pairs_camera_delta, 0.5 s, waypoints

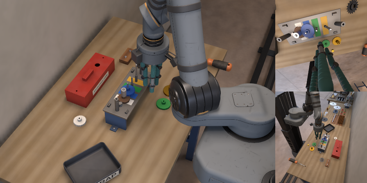R 46 -25 1285, 0 66 75, -8 -75 66, 27. Base. Camera 1059, 0 -67 -74

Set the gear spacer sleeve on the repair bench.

position x=-85 y=-5 z=-43 rotation rx=-0.6 ry=-0.1 rz=+0.6 | base forward=+0 left=+0 turn_left=+0.0
